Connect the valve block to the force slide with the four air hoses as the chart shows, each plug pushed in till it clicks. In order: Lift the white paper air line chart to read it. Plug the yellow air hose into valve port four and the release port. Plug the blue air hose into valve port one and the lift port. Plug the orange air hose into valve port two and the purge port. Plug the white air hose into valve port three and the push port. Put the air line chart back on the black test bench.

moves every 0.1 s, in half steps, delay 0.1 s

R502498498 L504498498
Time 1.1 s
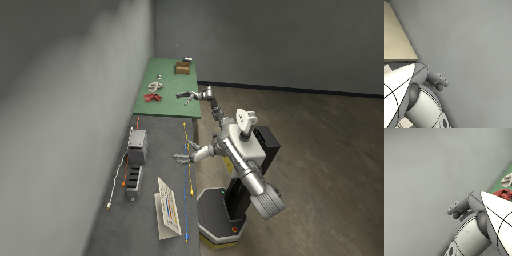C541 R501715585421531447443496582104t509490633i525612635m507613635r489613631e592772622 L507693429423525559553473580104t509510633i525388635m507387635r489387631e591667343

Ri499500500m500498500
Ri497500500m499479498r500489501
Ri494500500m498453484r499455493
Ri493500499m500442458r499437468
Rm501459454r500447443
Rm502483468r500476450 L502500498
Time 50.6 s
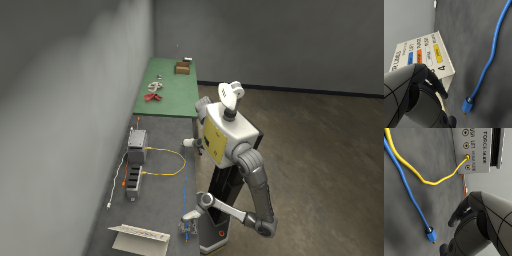C541 R519799542499570572400501498021t515525622i517576623m507547580r489543571e568727582 L524799360501570428600501502021t515475622i517424624m507453580r489457571e626754360

hold
R498502502 L500502500
R494510508500500502500 L500510502500498500500
R491520511 L500520504498496498500
R493532510 L498532504
R495538508500498500500 L498536502500498500500
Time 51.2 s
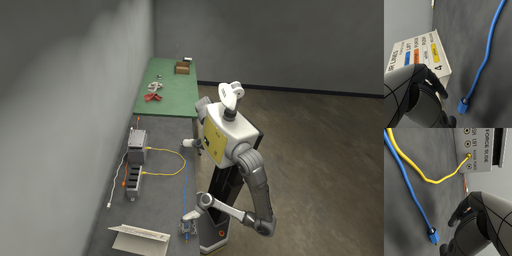C541 R518802543498569572400500498021t515525622i517576623m507547580r489543571e568727582 L524802361503569428600500504021t515475622i517424624m507453580r489457571e626755361

R498534504 L500534500
R500528500 L502530500t500499500i500501500
R500520498t500506499i500495499m500500499 L500522500t500495499i501505498m500500499r500500499
R500512500t500502500i500499500m500499500 L500512500t500499500i500501500m500500501r499500500
Rt501507499i501494499m500500499r500500499 L500506500m500500501r500500501
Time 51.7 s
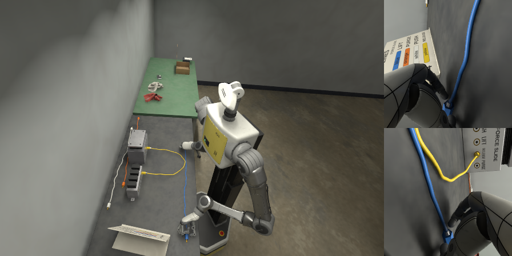C541 R518810544497569572400499497016t516528622i518574623m507547580r489543571e567730580 L524810361503569428600500504017t516472622i518426623m507453580r489457571e625757364

R500502500t500498500i500502501m500500501r500500501 Lr500500501
hold
Rt500501501i500500501 Lt500498500i500501501
Rt500504501i500497501 Lt501495500i501504501
hold
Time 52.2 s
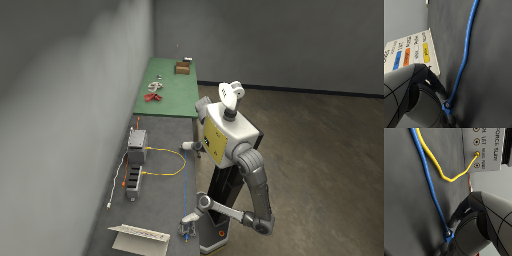C541 R518810544497570572400499497016t516528622i518573623m507547580r489543572e567730580 L524810361503569428600501504016t516472622i517427623m507453581r489457572e625757364

Rt501505500i501496501 L500504498t501495500i501505500
Rt501505500i501495500 Lt501495500i501505500
Rt501505500 Lt501495500i501505500
Rt501505500i501495500 Lt501495500i501505500
Rt501505500i501495500 Lt501495500i501505500
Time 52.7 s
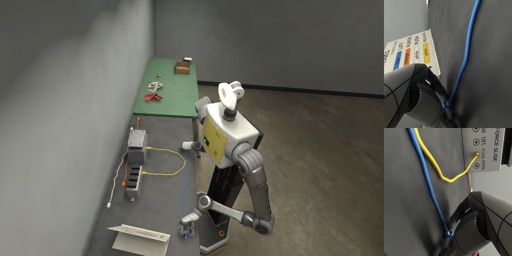C541 R518810544497570572400499497010t517533622i518570624m507547580r489543572e567730580 L524810361503569428600501504008t517465622i518430624m507453581r489457572e625757364

Rt501505500i501495500 Lt501495500i501506500
Rt501505500i501494500 Lt501492497i502509496m500500499r500500499
Rt501509497i502491496m500500499r500500499 Lt502479491i504522489m500500497r500500497
Rt502522490i504479488m500500497r500500497 Lt504469483i507531479m500500496
Rt504533483i507469479m500500496 Lt504467482i507531479r500500497
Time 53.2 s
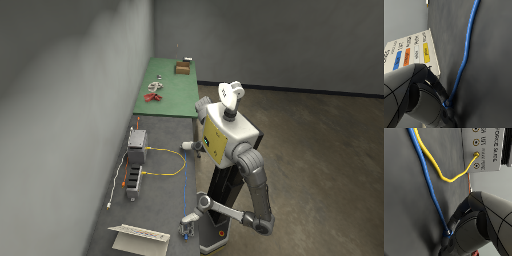C541 R518810544497569572400499497005t517536622i518567624m507547580r489543571e567730580 L524810361503569428600500504003t518462622i518433623m507453578r489457570e625757364

Rt504534482i507469479r500500497 Lt504467483i507530481m500500497r500500497
Rt504534482i506472482m500500497r500500497 Lt504467483m500500497r500500497
Rt504533483m500500497r500500497 Lt504467483m500500497r500500497
Rt504533483m500500497r500500497 Lt504468483m500500497r500499497
Rt504533483m500500497r500501497 Lt504468483m500500497r500499497
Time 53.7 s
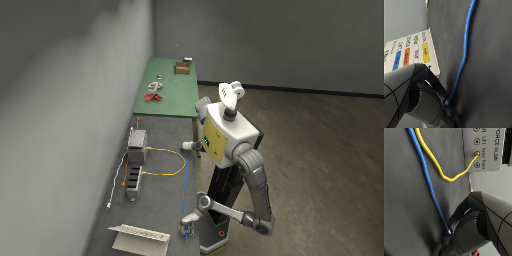C541 R518810544497570572400500497002t518538621i519565622m507547574r489543566e567730580 L524810361503569428600500504002t518461621i519434622m507453573r489456565e625757363

Rt504533483m500500497r500501497 Lt504468483m500500497r500499497
R498500498t504533483m500500497r500501497 L500500500t504468483m500500497r500499497
R498488498t504533483m500500497e496496506 L500488500t504468483m500499497
R496472498500498500500t504533482m500501497r500501498e493488512 L498474502500502500500t504468483r500499498
R490458497502490498500t503530485i505474485e489478519 L492458507500510498500t503473487i505525486m500499498r500499499
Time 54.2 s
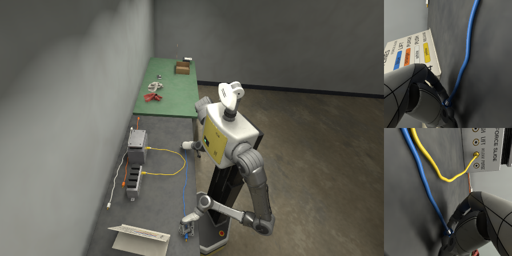C541 R518808544497570572400500497002t518538622i519565622m507547569r489544562e567730581 L524808361503569428600500504002t518461621i519434622m507452569r489455561e625757363

R482450493502480496500t503525488i504478488m500501498r500501498e478470529 L481450513498520496500t502478490i504521490m500499497r500499498
R469446486502468494500t502520491i503483492m500501497r500501498e460464537 L467446522498532496500t502483493i503516493r500499498e479488455
R455448481505458492500t502518493i503485494m500501498e443460540 L452448531498542494500t502481492i503518492m500499499r500499499e466486444
R441454480505454492500t502521490i503482491m500501500r500501500e429460540 L440456536499546492500t502477490i503521489m500500501e451488445
R433464478505454492500t503525488i503478488m500500501e420460535 L431466542501546492500t503474487i505524486r500500501e437492448
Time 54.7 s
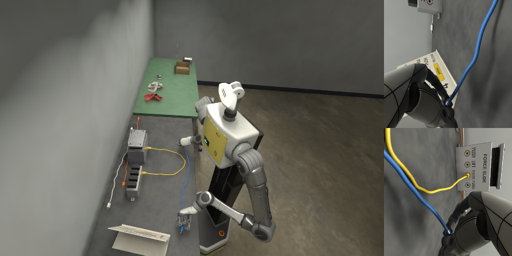C541 R509795541481568571405505470003t518538622i521566623m507549566r489546559e558721589 L515795367486569428597495477003t518461622i519434623m507451566r489453559e621754354

R427474475505454492500t503528486i502475485e414462529 L425474547500546494500t504471484i504527483e425494451
R426482473503456492500t504531484i503472483e410462524 L423480551500546494500t504468482i503530480m500500501r500500501
R424490471503456490500t505533481i506471481m500500501 L420488553500546494500t504467481
R424494471503456490500t505533481 L420494557502546494500t505467481
R426496471503458492500t505533481 L422498559502544494500t504467481
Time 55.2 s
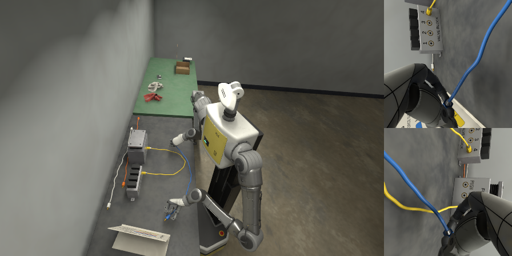C541 R486789532457568559429515431003t518538622i519565622m507549567r489547560e530710596 L491789382460569440576489436003t518461622i519434623m507451567r489453560e595752341

R428498469503460492500t505533481 L424498561502542494500t504467481
R432498468501460492500t505533481 L426498563501542492500t504467481i506530481
R434498468501460492500t505533481i506471482e424456497 L430498566501542492500t504467481
R438498466503460492500t505533481e424458493 L433498570502542494500t504467481
R442498464503460492500t505533481e434462492 L437498574502542494500t504467481
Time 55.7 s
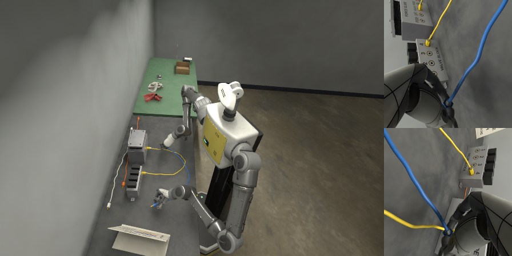C541 R466789523442570543461522411003t518538622i519566622m507549568r489547560e510700596 L470790401444572458545484412003t518461622i519434623m507451567r489453560e567748337

R446498462501458492500t505533481 L441496578502542494500t505467481
R452498461501460492500t505533481 L449496577502540494500t505467481
R464496466501466492500t505533481 L459498572502536494500t505467481
R474496470500472494500t505533481 L470498560502530494500t505467481
R483498477500480496500t505533481 L481496543502522496500t505467481
